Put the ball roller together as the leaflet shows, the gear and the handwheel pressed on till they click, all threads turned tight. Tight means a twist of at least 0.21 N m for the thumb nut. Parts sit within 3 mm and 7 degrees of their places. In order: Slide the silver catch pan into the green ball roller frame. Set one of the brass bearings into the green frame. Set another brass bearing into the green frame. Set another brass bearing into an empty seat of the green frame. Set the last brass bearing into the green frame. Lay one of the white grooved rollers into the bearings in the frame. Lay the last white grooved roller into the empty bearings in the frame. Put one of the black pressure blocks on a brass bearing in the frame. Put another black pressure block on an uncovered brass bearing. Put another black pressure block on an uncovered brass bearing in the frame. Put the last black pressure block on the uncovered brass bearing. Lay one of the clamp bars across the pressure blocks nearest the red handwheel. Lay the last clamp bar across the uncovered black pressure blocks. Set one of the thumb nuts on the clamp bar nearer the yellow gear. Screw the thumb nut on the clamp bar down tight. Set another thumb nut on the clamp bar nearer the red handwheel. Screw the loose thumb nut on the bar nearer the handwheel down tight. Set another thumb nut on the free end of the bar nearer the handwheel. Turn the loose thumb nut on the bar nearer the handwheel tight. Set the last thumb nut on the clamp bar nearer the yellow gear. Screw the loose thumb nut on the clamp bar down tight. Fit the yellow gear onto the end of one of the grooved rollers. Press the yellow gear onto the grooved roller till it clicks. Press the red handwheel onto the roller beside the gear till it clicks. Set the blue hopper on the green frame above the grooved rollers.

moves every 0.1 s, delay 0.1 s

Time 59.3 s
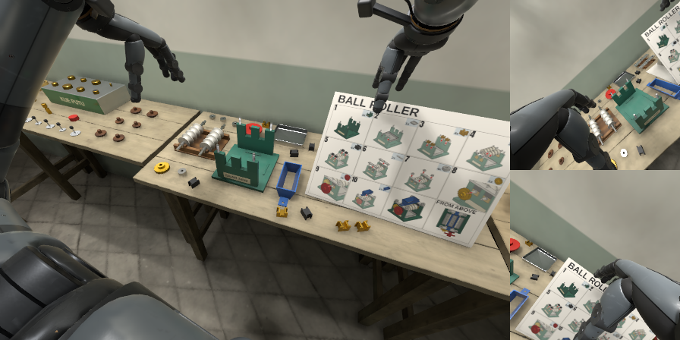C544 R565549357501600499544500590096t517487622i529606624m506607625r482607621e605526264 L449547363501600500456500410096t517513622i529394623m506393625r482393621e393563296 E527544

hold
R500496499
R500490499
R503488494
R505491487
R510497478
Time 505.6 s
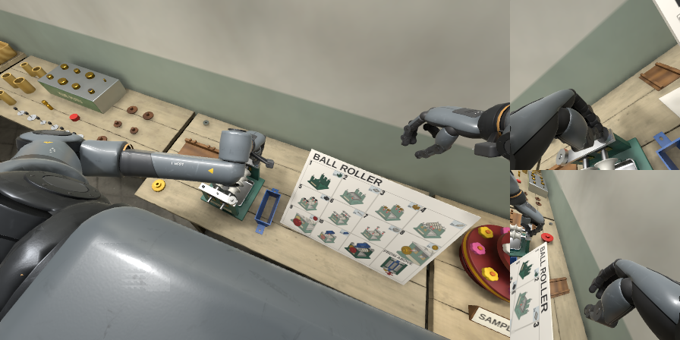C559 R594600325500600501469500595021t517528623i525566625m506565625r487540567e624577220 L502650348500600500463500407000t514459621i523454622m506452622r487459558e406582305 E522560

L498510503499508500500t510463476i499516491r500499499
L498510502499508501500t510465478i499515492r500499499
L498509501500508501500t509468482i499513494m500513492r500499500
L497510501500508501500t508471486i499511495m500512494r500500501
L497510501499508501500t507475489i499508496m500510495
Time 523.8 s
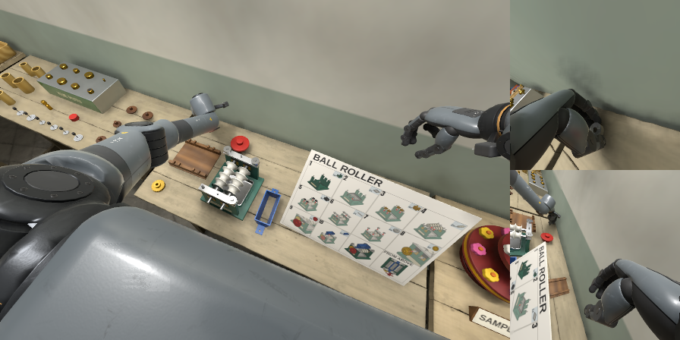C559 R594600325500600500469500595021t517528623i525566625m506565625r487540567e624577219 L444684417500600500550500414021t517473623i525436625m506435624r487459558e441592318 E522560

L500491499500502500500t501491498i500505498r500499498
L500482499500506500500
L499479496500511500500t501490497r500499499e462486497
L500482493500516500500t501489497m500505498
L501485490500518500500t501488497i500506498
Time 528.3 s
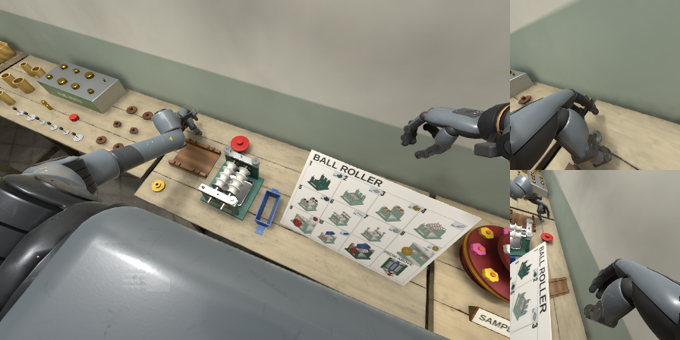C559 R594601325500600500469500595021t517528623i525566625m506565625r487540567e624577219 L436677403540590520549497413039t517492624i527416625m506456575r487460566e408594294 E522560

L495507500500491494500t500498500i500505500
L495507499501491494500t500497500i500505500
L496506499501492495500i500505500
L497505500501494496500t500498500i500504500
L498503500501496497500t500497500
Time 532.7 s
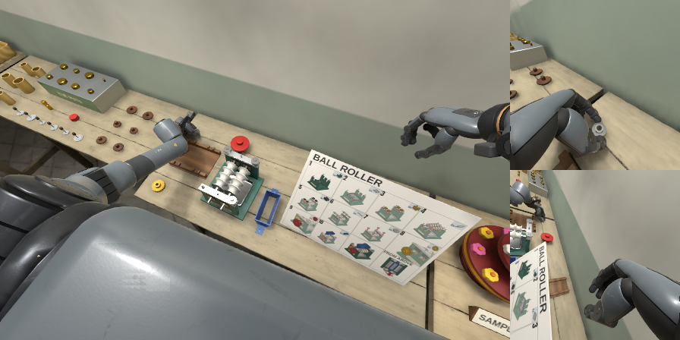C559 R594601325500600500469500595021t517528623i525566625m506565625r487540567e624577219 L432685404546585526564489424012t517475624i525435626m506457575r487460567e415602293 E522560

Lt501491498
Lt501491498i499508497m500500497r500500497
Lm500500497r500500497
Lm500500497r500500497
Lm500500497r500500497
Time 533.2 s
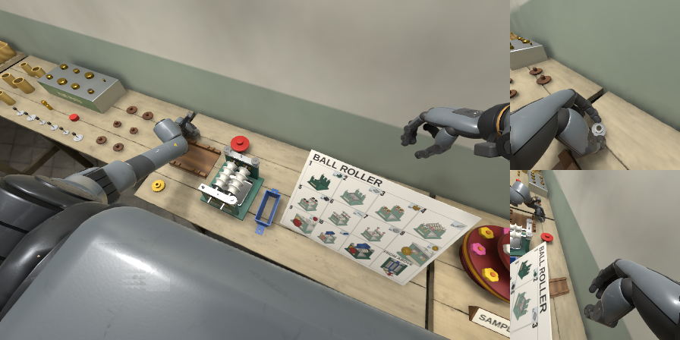C559 R594600325500600500469500595021t517528623i525566625m506565625r487540567e624577219 L432685404546585526564489424011t517473623i525436625m506456570r487460562e415601293 E522560

hold
L500498500m500500497r500500497
L500495500
L500491501t501494499i500506499m500500497r500499498
L500488500t502496500i500504500m500499499r500498500
L500485499m500499501r500499501
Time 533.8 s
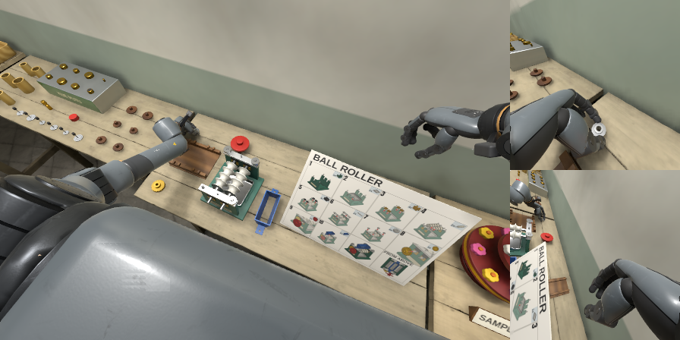C559 R594601325500600500469500595021t517528623i525566625m506565625r487540567e624577219 L432682404546585526564489424011t516473623i525435625m506456566r487459558e413600292 E522560

L500482500m500500502r500500502
L500482500t501495499r500500502
L500486500
L500493500
L500497500
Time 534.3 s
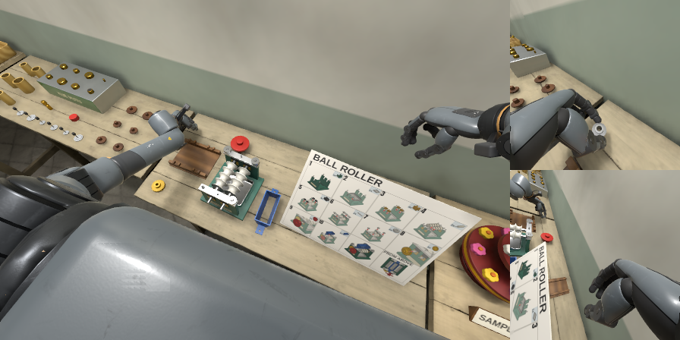C559 R594600325500600500469500595021t517528623i525566625m506565625r487540567e624577219 L432674404546585526564489424012t517474624i525435625m506456568r487459560e408597291 E522560

hold
hold
L500491499500501501500
L500483497500501502500
L498483492501503505500
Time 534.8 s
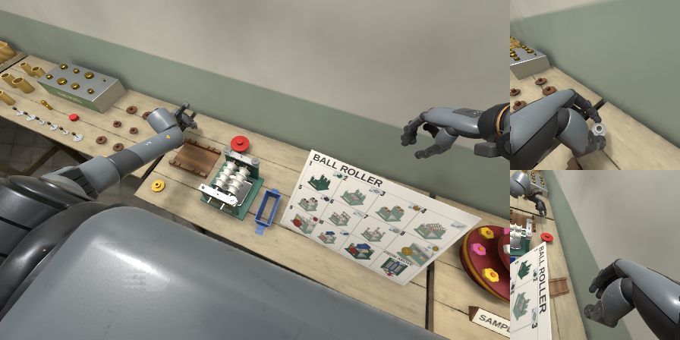C559 R594601325500600500469500595021t517528623i525566625m506565625r487540567e624577219 L432669403544586526563491423012t517474624i525435626m506456568r487458560e406595290 E522560

L496488486501505509500e485490490
L496493481502507512500e485491488
L495497478502508514500
L495499476501508515500
L495499475502508515500
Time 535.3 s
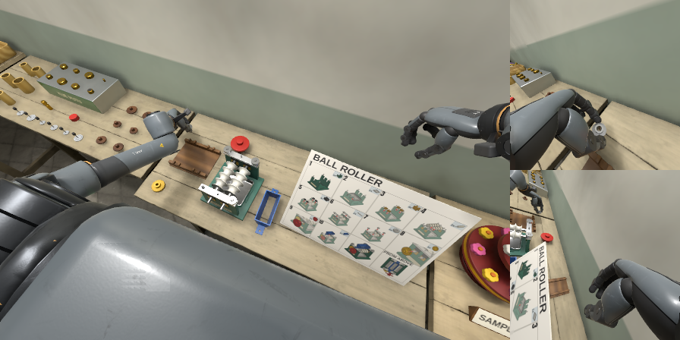C559 R594601325500600500469500595021t517528623i525566625m506565625r487540567e624577219 L429667391525594523552507415012t517474624i525435626m506456568r487458560e398591283 E522560

L495499474502508515500t501494499i499506498
L494499472501509515500t501493499i499507498m500500499r500500499
L494500470501509515500t501492498i499508497r500500498e487489484
L494501468502508515500t501491498m500499498e488489483
L494501465502508515500t502491498m500499498r500499498e488489481
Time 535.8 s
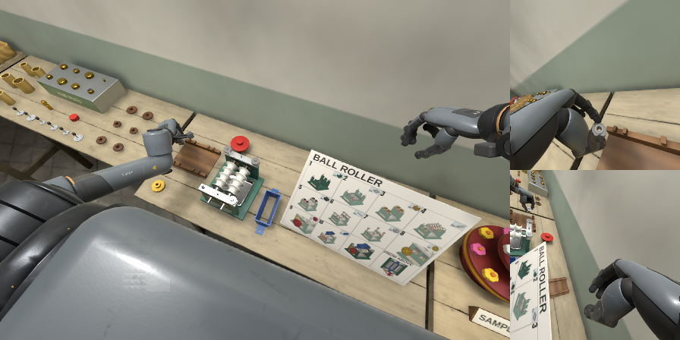C559 R594601325500600500469500595021t517528623i525566625m506565625r487540567e624577219 L425667375500597524533523408003t517468623i525442623m506456566r487458559e392587273 E522560

L493501462502508515500t501495499i500505499m500499498r500499498e488488479
L493501460502509515500m500500498
L494502462501508515500t499504501i500495502m500501510r500502509
L496502476500505509500t499500501i500498502
L498501493500502503500t499499501i500499502
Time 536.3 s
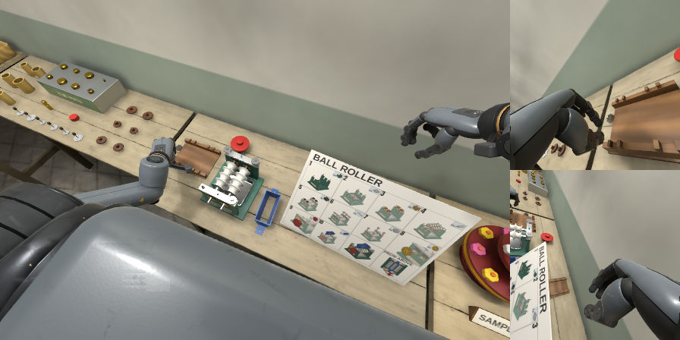C559 R594600325500600500469500595021t517528623i525566625m506565625r487540567e624577219 L422667358481594527515530406002t517467623i525441624m506457572r487460564e387581263 E522560

L500500501i500503501
Lt500496500i500505500
Li500506500
Lt500496501i500506500
L500500501499501499500t500500501i500499500
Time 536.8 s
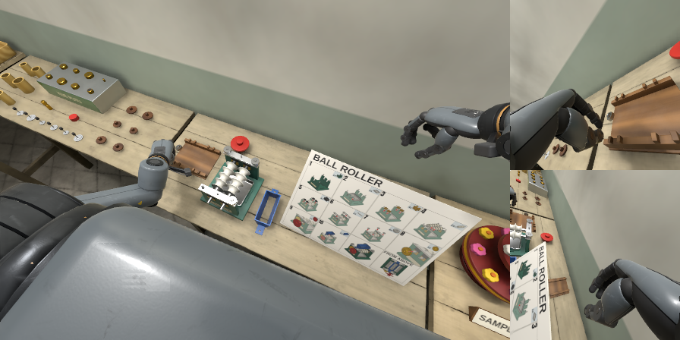C559 R594601325500600500469500595021t517528623i525566625m506565625r487540567e624577219 L422667358481594527515530406000t517463623i524447625m506456575r487460567e387581263 E522560

L499501506497504497500t500501500i501495500
L497503511495507495500i500496499
L496505514494509494500t500504500i501495499
L496505516493510493500t500501500i500498499
L496504515493510493500t500505500i501495500
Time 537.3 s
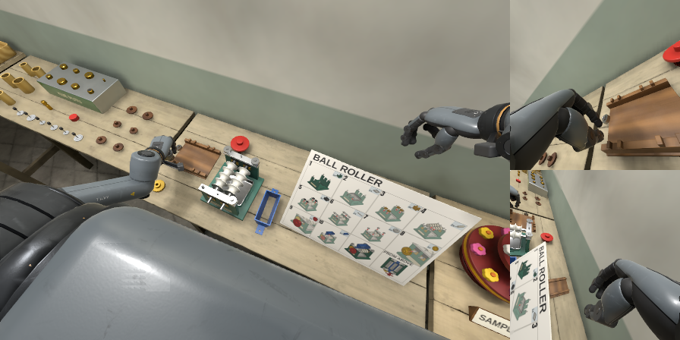C559 R594601325500600500469500595021t517528623i525566625m506565625r487540567e624577219 L421669364495598519503519402000t517465624i524442625m506456575r487460567e386576268 E522560

L497504515493510493500i500497500
L497504515493510493500t500506500i501494500
L496504516493510493500t500503500i500497500
L496504516493510493500t500506500i501494500
L496505516493510492500t500503500i500497500
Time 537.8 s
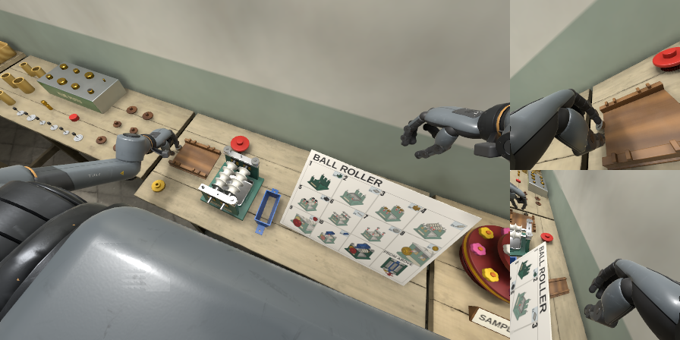C559 R594601325500600500469500595021t517528623i525566625m506565625r487540567e624577219 L419672373511599505485507401010t517472624i525435625m506456575r487460567e386572279 E522560

L496505517493510492500t500506500i501494500
L495507517492510493500t500503500i500497500
L494510517492510493500t500506500i500495500
L495513516493510493500t500503500
L496514512494508494500t500504500i500497500
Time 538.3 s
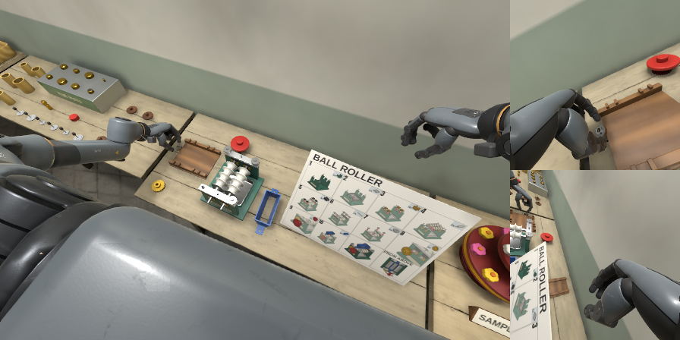C559 R594601325500600500469500595021t517528623i525566625m506565625r487540567e624577219 L417677380524597490469498405019t517478624i526429625m506456575r487460567e395573296 E522560

L497512508496506496500t500502500
L498506504
hold
L500500499500500500500
hold
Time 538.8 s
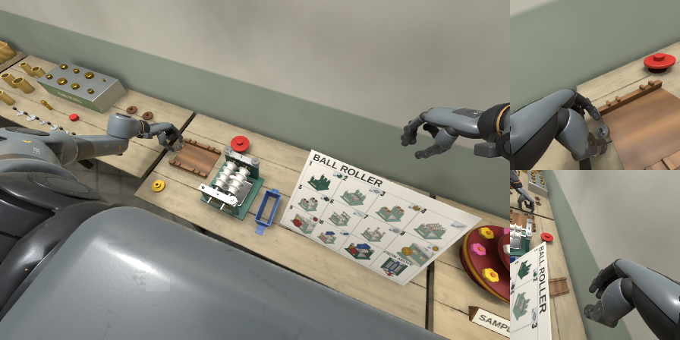C559 R594601325500600500469500595021t517528623i525566625m506565625r487540567e624577219 L417680382527595485463496407021t517479624i526428625m506456575r487460567e400579301 E522560

hold
hold
L500502500
L501504500499500501500
L502505500
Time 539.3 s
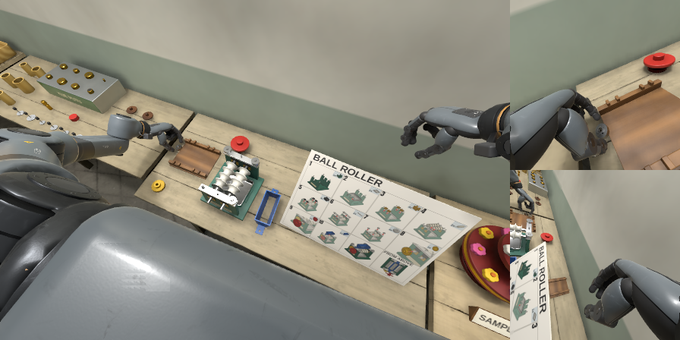C559 R594601325500600500469500595021t517528623i525566625m506565625r487540567e624577219 L417681382527595485463495407021t517479624i526428625m506456575r487460567e401579301 E522560

L501505500499500501500
L501505500
L501504500499501500500
L500504500
L500503500
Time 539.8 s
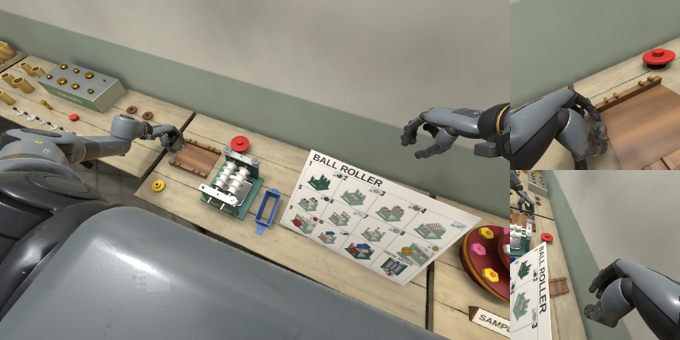C559 R594601325500600500469500595021t517528623i525566625m506565625r487540567e624577219 L417683382526595483462494408021t517479624i526428625m506456575r487460567e403581302 E522560

L500500500
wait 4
Li500499501
hold
L501500500501497502500
L501500499502493503500
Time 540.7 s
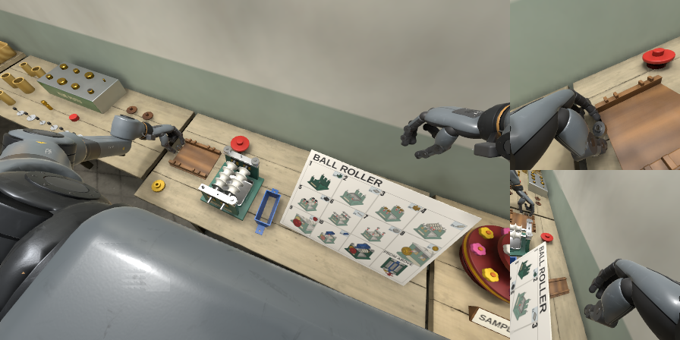C559 R594601325500600500469500595021t517528623i525566625m506565625r487540567e624577219 L417683382526595483463494407021t517480624i526428625m506456575r487460567e402581302 E522560

L500500500500501500500i500498500
hold
hold
hold
hold
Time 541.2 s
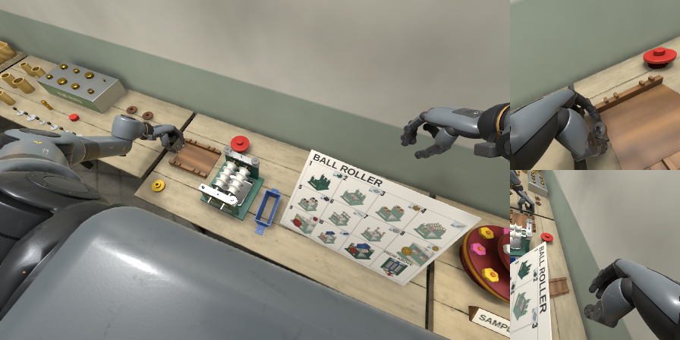C559 R594601325500600500469500595021t517528623i525566625m506565625r487540567e624577219 L417683382525595484463494407021t517480624i526428625m506456575r487460567e403581302 E522560

hold
L500500499501496501500i500500499
L500500499502492503500
L500500499503491503500i500501500
L501499499503492502500
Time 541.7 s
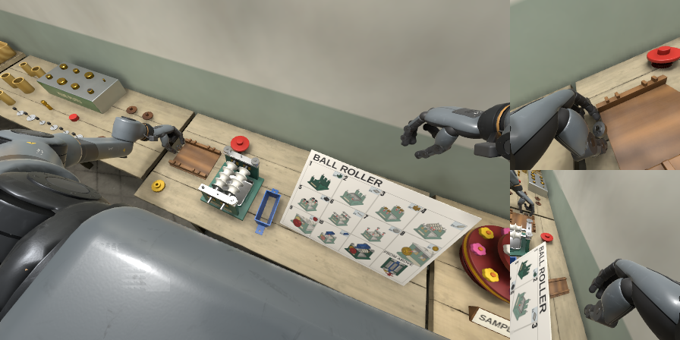C559 R594601325500600500469500595021t517528623i525566625m506565625r487540567e624577219 L417683382524596488472495404022t517480624i526427624m506456575r487460567e399579299 E522560

hold
L500499500501499501500
hold
hold
hold
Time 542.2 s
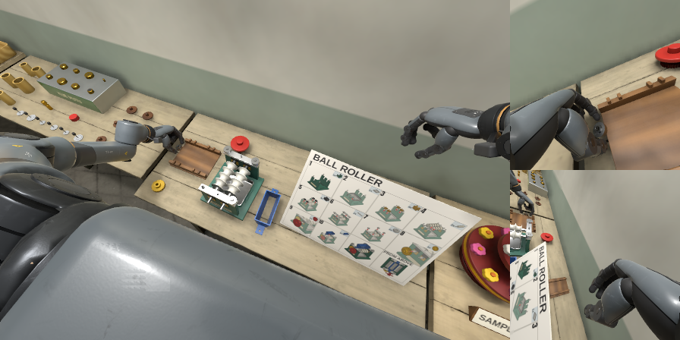C559 R594601325500600500469500595021t517528623i525566625m506565625r487540567e624577219 L417683382522597491476497403021t517480624i526428625m506456575r487460567e398578297 E522560

L500501500
L500502500
L501502500
L500502500
L500502500
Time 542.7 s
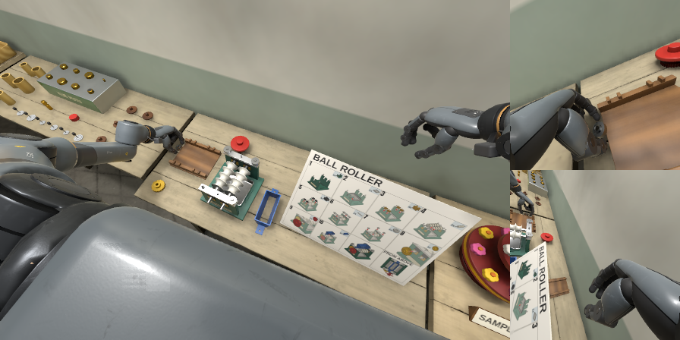C559 R594601325500600500469500595021t517528623i525566625m506565625r487540567e624577219 L418684382522597491476497403021t517480624i526428625m506456575r487460567e399579298 E522560

L500502500
hold
L500500500
hold
hold
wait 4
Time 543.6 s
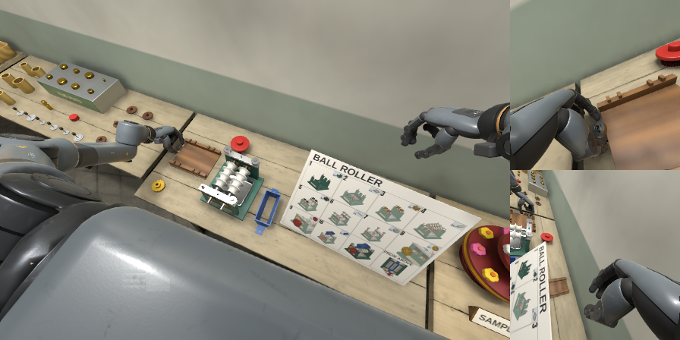C559 R594601325500600500469500595021t517528623i525566625m506565625r487540567e624577219 L417684382522597491476497403021t517480624i526428625m506456575r487460567e399579298 E522560

L501500499500504500500
L502500499500507500500t500497500i500503500
Lt500495500i499505500
hold
L500500500t500495500i500505500
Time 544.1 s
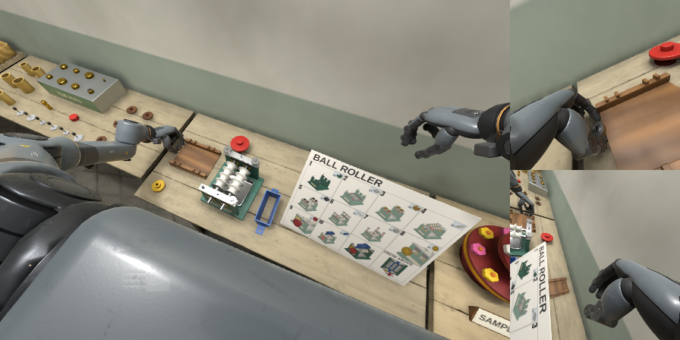C559 R594601325500600500469500595021t517528623i525566625m506565625r487540567e624577219 L418684382522597490470497405015t517476624i525433625m506456575r487460567e400580299 E522560

Lt500496500i500505500
Lt500496500i500505500
Lt500498499i500503499
Lt501494498i500506498m500500497r500500498
Lt501493498r500500497
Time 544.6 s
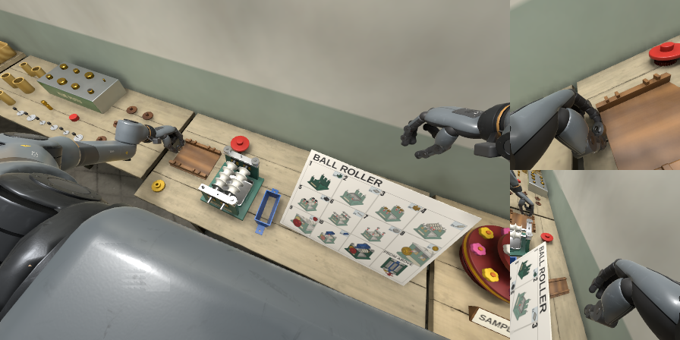C559 R594601325500600500469500595021t517528623i525566625m506565625r487540567e624577219 L418684382522597490470497405012t517474623i525435625m506456574r487460566e400580299 E522560

Lt501492498i500507498m500500497
Lt501493499m500500497r500500497
Lm500500497r500500497
Lm500500497
L500499500m500500497r500500497
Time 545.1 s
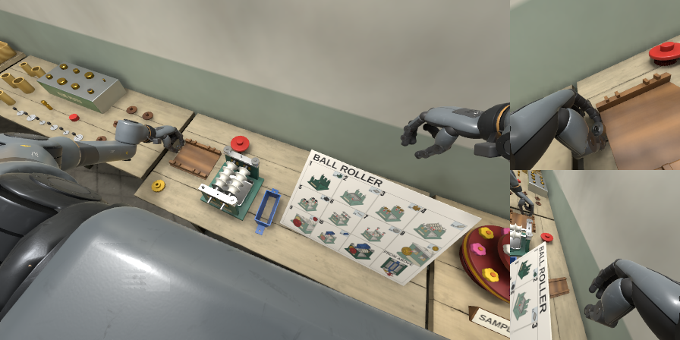C559 R594601325500600500469500595021t517528623i525566625m506565625r487540567e624577219 L418684382522597490470497405012t516474623i525435625m506456569r487460562e400580299 E522560

L499496499
L499493499m500500497r500499498
L499491497
L499490494
L502490490501501501500r500499499
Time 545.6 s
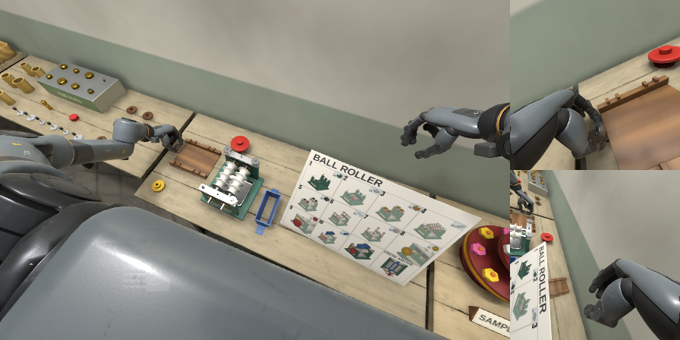C559 R594601325500600500469500595021t517528623i525566625m506565625r487540567e624577219 L418680380521597490470497405012t516474623i525435625m506456566r487459559e397576297 E522560

L505490488503502503500
L510492486507502505500
L513495487509503507500
L512497489508503507500
L509497493506502505500
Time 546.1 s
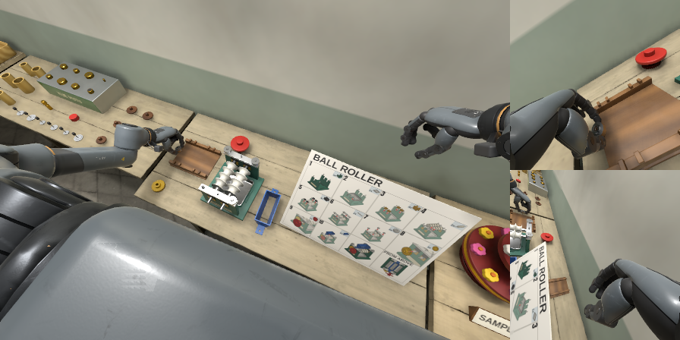C559 R594600325500600500469500595021t517528623i525566625m506565625r487540567e624577219 L422677375511599501466504406012t516474623i525435625m506456566r487458558e390574288 E522560

L504498496504501502500
hold
hold
hold
L501500500
hold
